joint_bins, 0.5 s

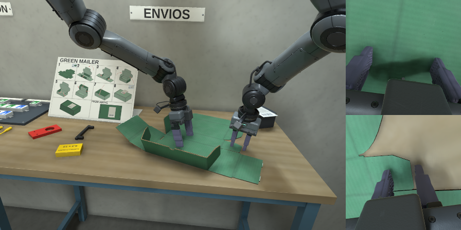R joints 35 38 -72 69 -43 -25 101, 453 -264 20, 14 11 -98, -2 -99 -11, 36. L joints 36 1 -71 48 -48 -33 16, 408 -61 18, -1 -25 -97, -100 2 0, 94. Torso joints 718. Base. Camera -318 -326 435, 84 37 -38, 42 -91 3

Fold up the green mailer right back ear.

127 122 128 124 130 127 128 98 128 129 128 129 128 128 128 254 128 128 128 128
